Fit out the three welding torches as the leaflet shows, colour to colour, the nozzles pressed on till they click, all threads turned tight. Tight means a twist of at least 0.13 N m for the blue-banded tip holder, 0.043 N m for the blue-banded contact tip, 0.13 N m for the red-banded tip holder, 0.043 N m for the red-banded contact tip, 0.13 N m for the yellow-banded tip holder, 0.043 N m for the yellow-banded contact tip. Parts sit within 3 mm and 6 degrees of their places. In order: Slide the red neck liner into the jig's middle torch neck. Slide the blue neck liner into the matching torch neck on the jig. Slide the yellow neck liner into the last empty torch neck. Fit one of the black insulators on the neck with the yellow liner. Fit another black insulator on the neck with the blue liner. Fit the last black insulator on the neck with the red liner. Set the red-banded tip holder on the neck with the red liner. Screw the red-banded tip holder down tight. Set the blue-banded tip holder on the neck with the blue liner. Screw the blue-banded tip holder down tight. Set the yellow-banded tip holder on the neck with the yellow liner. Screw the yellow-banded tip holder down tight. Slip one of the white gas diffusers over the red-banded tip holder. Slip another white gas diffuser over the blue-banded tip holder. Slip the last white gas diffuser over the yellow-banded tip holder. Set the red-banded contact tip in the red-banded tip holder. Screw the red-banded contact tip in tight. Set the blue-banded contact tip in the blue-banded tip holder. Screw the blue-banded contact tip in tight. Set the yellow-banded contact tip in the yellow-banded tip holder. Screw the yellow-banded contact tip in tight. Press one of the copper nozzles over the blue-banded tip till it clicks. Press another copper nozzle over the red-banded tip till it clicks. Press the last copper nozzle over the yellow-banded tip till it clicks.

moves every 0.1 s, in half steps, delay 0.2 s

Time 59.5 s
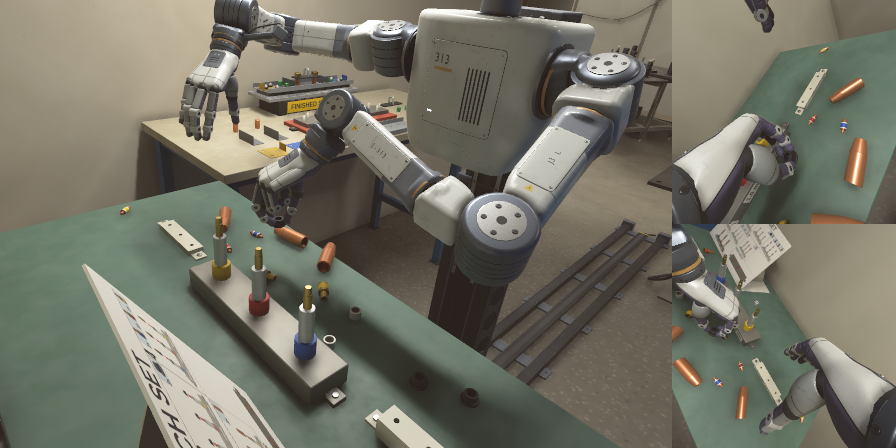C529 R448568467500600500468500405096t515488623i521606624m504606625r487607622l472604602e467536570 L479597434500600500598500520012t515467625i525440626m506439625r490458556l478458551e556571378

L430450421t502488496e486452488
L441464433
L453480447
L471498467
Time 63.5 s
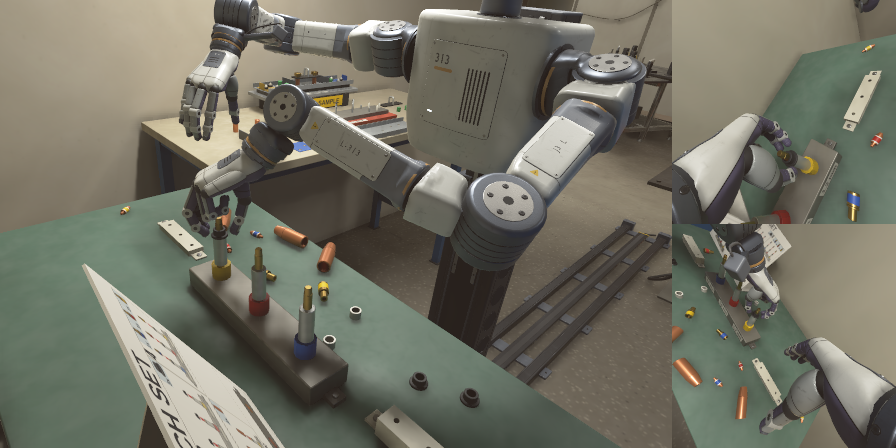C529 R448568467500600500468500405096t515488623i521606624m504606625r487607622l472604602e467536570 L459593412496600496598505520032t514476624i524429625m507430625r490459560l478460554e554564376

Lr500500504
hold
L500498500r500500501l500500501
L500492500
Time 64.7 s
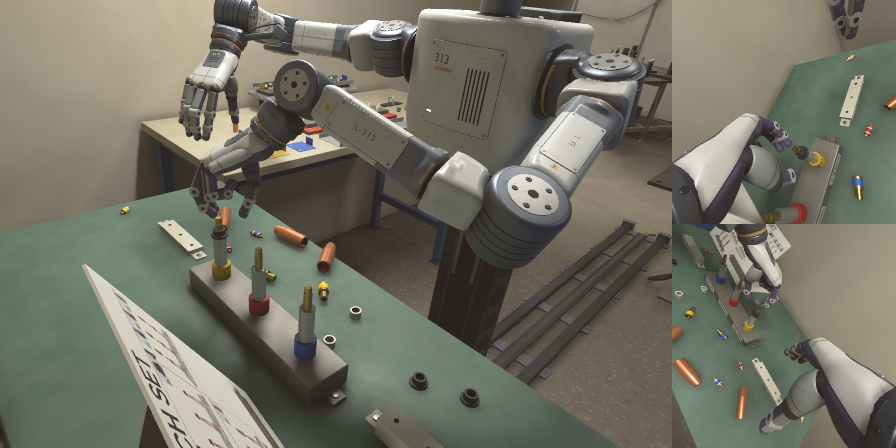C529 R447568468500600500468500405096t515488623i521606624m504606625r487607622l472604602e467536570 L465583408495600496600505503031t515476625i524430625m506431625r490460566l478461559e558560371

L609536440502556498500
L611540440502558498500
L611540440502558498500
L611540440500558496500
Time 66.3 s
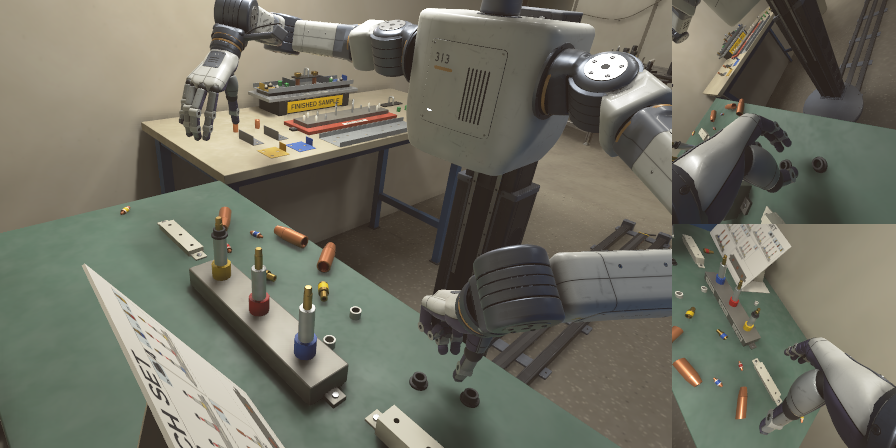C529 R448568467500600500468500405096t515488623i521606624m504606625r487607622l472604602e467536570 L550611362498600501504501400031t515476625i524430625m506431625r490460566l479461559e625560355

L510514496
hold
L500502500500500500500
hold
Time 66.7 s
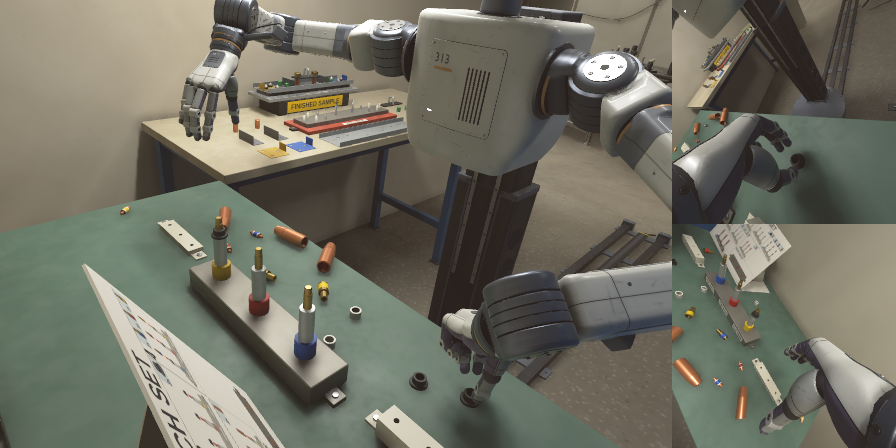C529 R448568467500600500468500405096t515488623i521606624m504606625r487607622l472604602e467536570 L555615359500600500494500400031t515476625i524430625m506431625r490460566l479461559e627560355

hold
L500500500
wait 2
L500506500
L502512500
L502522500
L500526500500500498500
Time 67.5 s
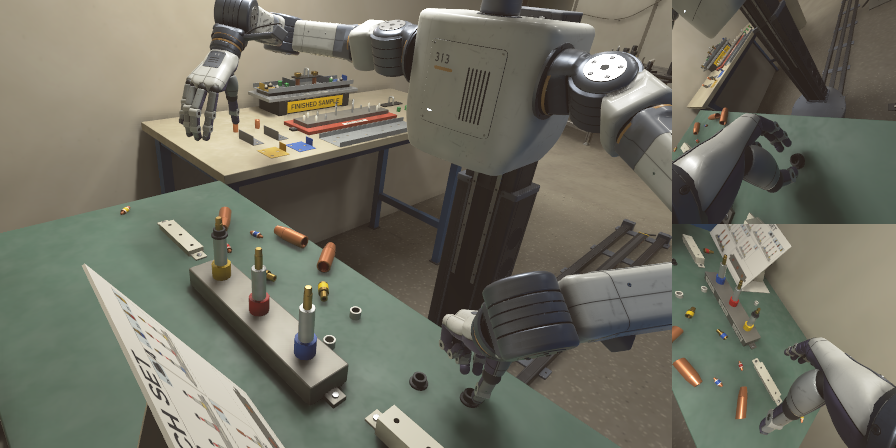C529 R448568467500600500468500405096t515488623i521606624m504606625r487607622l472604602e467536570 L555616359500600500494500400031t515476625i524430625m506431625r490460566l478461559e627561355

L500522500
L500514500
L500508498
R500500500
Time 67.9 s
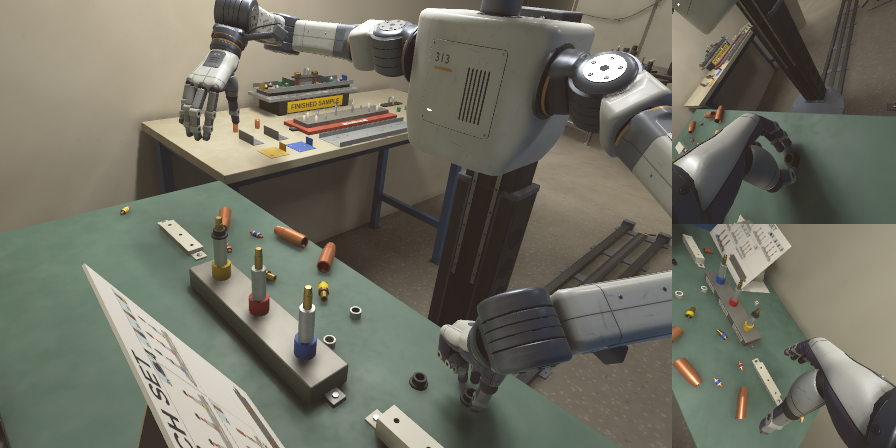C529 R448568467500600500468500405096t515488623i521606624m504606625r487607622l472604602e467536570 L555620360501600500494500400031t515476625i524430625m506431625r490460566l479461559e626562356

hold
hold
Lt500494500i500505500m500504500
hold
Lt500494500i500505500m500504500
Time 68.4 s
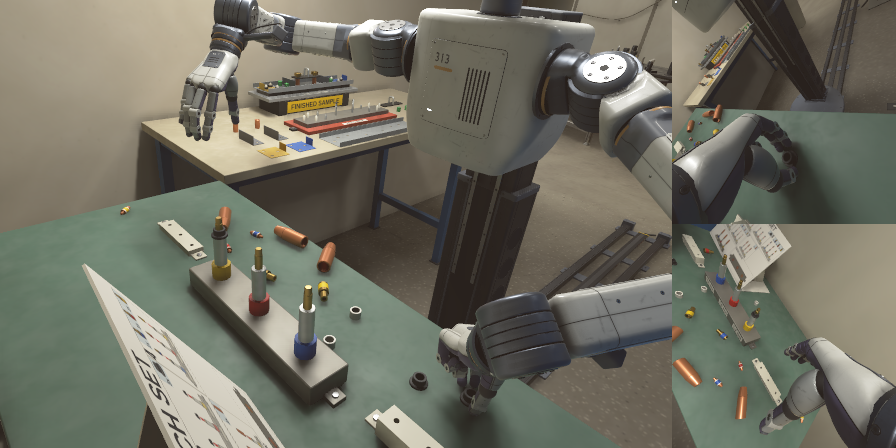C529 R448568467500600500468500405096t515488623i521606624m504606625r487607622l472604602e467536570 L555622359501600500494500400030t515476625i524430625m506431625r490460566l478461559e626563356

Lt500495500i500505500m500505500
Lt500495500i500505500
Lt500495500i500505500m500505500
Lt500500499i500505500m500499500
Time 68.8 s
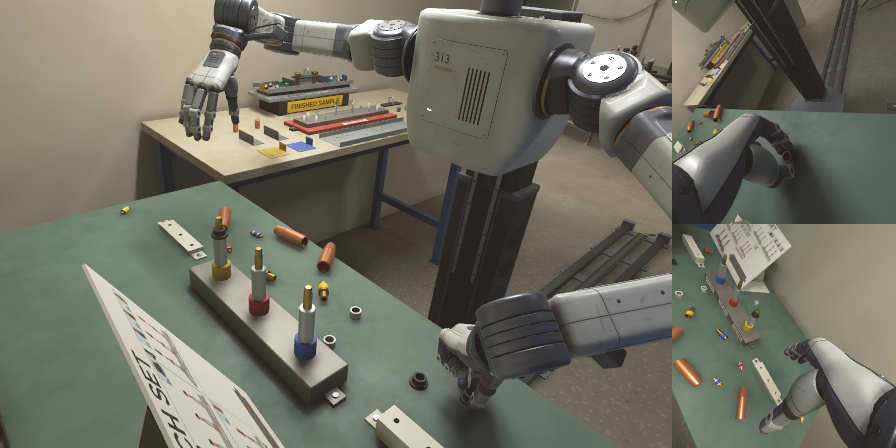C529 R448568467500600500468500405096t515488623i521606624m504606625r487607622l472604602e467536570 L555621359501600500494500400017t515469625i524437625m506437625r490460566l478461559e626563356

Lt500496498i499501499m500501499
Lt500491497i499502498m500503498r500500499l500500499
Lt501489498i499503499m500504499r500500497l501500497
Lt501492498i499503499
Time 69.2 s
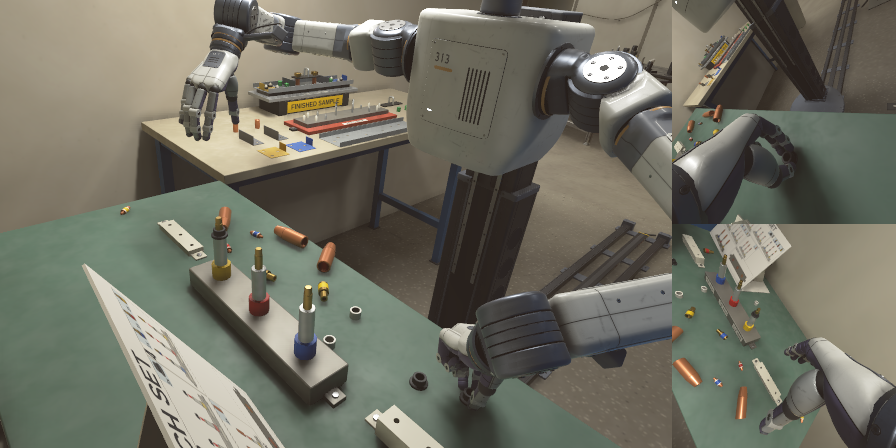C529 R448568467500600500468500405096t515488623i521606624m504606625r487607622l472604602e467536570 L555621359500600500494500400015t515468624i524439626m507437625r490460566l478461559e626563356

Lt501492498i499504499r500500497
Lt501492498i499505499m499505498r500500497l501499497
hold
Lt501491497r500500497
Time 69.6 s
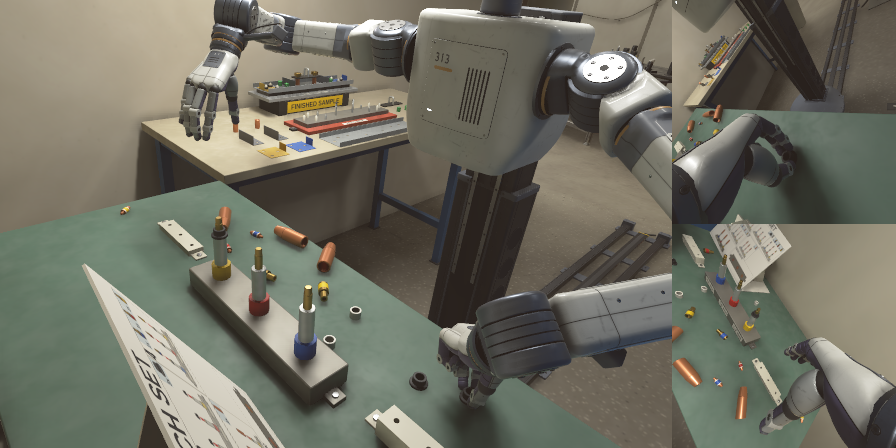C529 R448568467500600500468500405096t515488623i521606624m504606625r487607622l472604602e467536570 L555621359500600500494500400013t515466624i524439625m507438625r490460563l479461557e626563356

L500498500i499505498r500499497l500500498
L498492500l500500498
L488480502500498500500r500499498
L474466505500496500500t501490497r500499498l500499498
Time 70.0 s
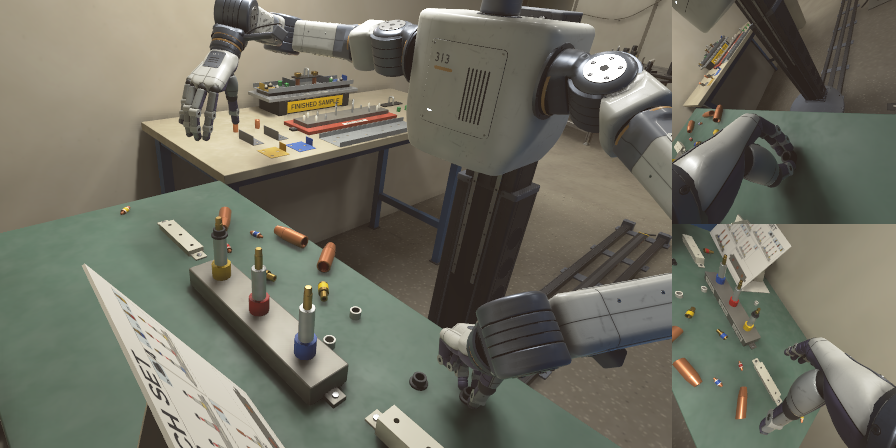C529 R448568467500600500468500405096t515488623i521606624m504606625r487607622l472604602e467536570 L555621359501600500494500400012t515466624i524440625m506438625r490460559l479460553e626563356

L452452507500494500500
L430440511500492500500m500505498
L414436514500490500500r499499499l500499499e430490487
L404432514500488500500i499506498
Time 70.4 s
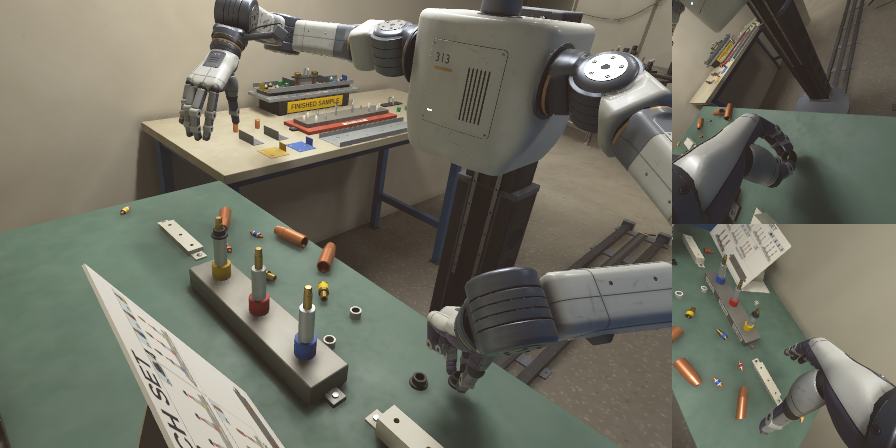C529 R448568467500600500468500405096t515488623i521606624m504606625r487607622l472604602e467536570 L549613360501600500497500400012t515466624i524439625m506438625r490459557l479459551e623562355

L400430514500488500500r499499499
L400430516500488500500
L400432516500488500500
L400430516500486500500
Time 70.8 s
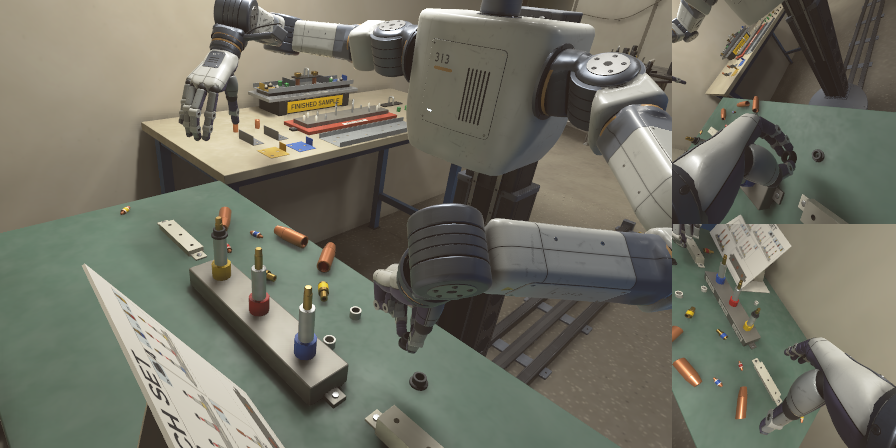C529 R448568467500600500468500405096t515488623i521606624m504606625r487607622l472604602e467536570 L529600363501600500505500400012t515466624i524440625m506438625r490458556l478458551e607560353

L402436516500486500500
L406442514498488502500
L422458512498490500500
L440476509500492500500
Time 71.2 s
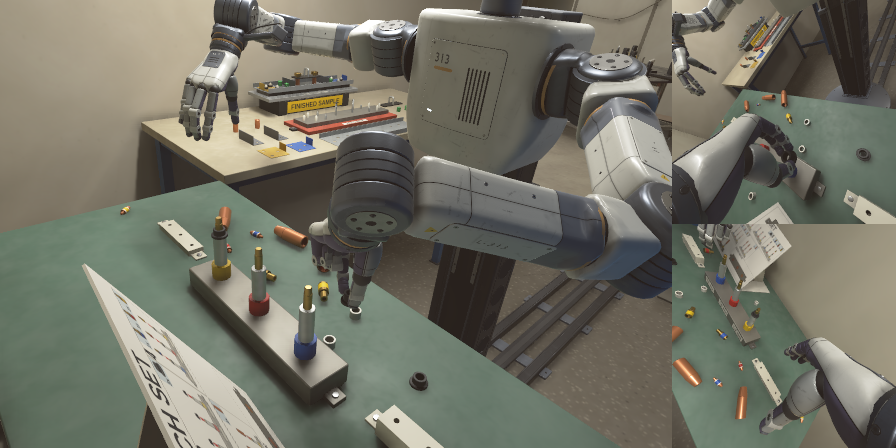C529 R448568467500600500468500405096t515488623i521606624m504606625r487607622l472604602e467536570 L509586367501600501514501401012t515466624i524440625m506438625r490458556l478458551e588556354

L462494507500494500500
L480506502500496502500
L494508500
L500506500
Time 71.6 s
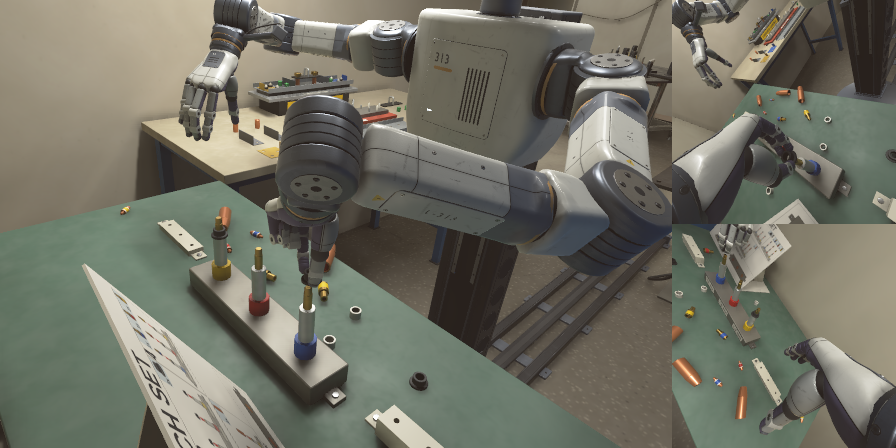C529 R447568467500600500468500405096t515488623i521606624m504606625r487607622l472604602e467536570 L498582368502600500519500402012t515466624i524440625m506438625r490458556l478458551e575552357

hold
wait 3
L500500500500500502500
L500502500502500504500
L502504500504500504500
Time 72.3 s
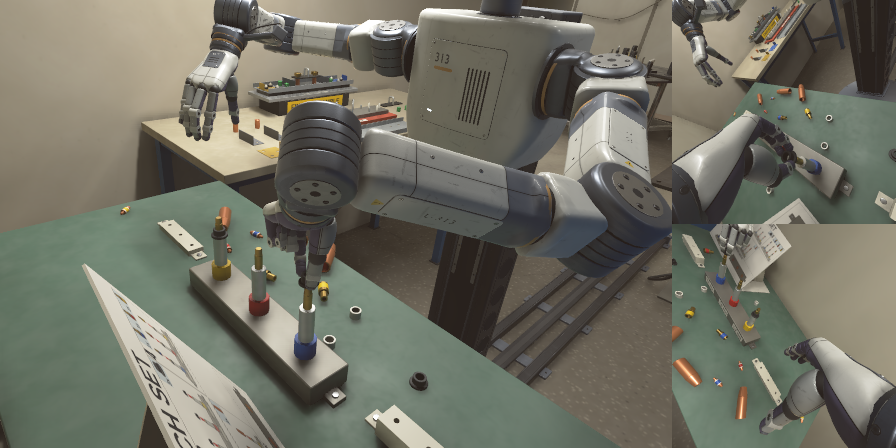C529 R448568467500600500468500405096t515488623i521606624m504606625r487607622l472604602e467536570 L498583368501600501520500402012t515466624i524440625m506438625r490458556l478458551e575552358

L502506500506500506500
L502508500
L502510500502500504500e508502496
L500512500
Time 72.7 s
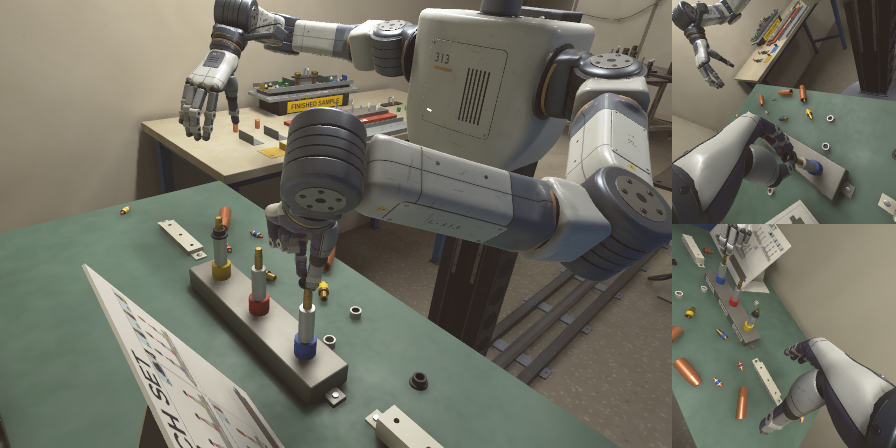C529 R448568467500600500468500405096t515488623i521606624m504606625r487607622l472604602e467536570 L498583368498600503520503402012t515466624i524440625m506438625r490458556l478458551e576554357

L500514500
L500518500
L500520500
L500522500
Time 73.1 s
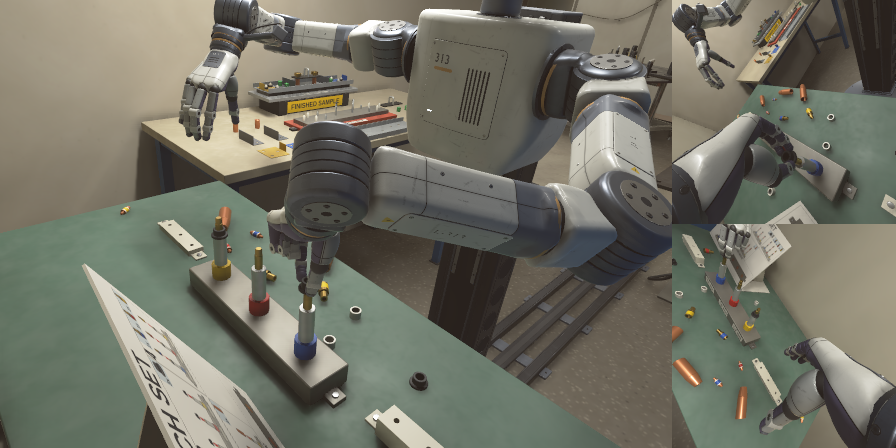C529 R448568467500600500468500405096t515488623i521606624m504606625r487607622l472604602e467536570 L498586368496600504520505402012t515466624i524440625m506438625r490458556l478458551e578554357

L500522500
L500522500
L500518500
L500514500
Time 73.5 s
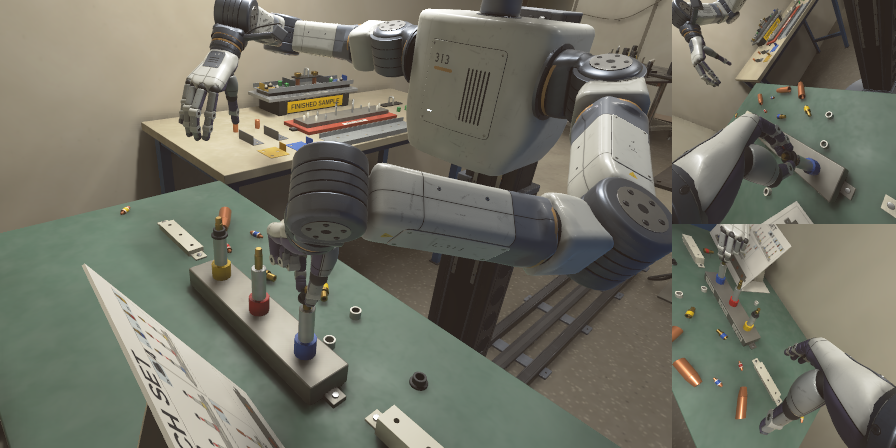C529 R448568467500600500468500405096t515488623i521606624m504606625r487607622l472604602e467536570 L498590368496600504520505402012t515466624i524440625m506438625r490458556l478458551e578556358

L500508500
hold
hold
hold
